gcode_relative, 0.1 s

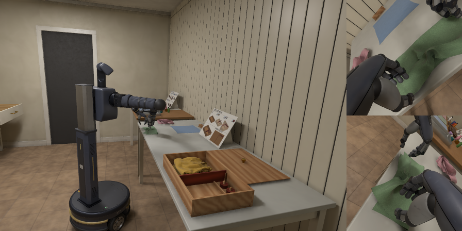R 427 -213 79, 0 0 -100, 61 80 0, 29, tips 15 25 124, 21 69 126, 4 69 125, -12 70 121, -28 72 109. L 517 -31 57, 1 -1 -100, -69 73 -1, 30, tips 15 -24 124, 21 -70 125, 4 -70 125, -13 -70 122, -27 -72 110. Base. Camera -1024 -1519 605, 80 57 -21, 58 -81 4

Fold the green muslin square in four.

T1 G91 G1 X-4.5 Y7.0 Z-4.6 A-0.1 B0.0 C-3.5 S29.0
T2 G91 G1 X0.7 Y0.9 Z-4.2 A0.0 B0.0 C0.0 S30.2
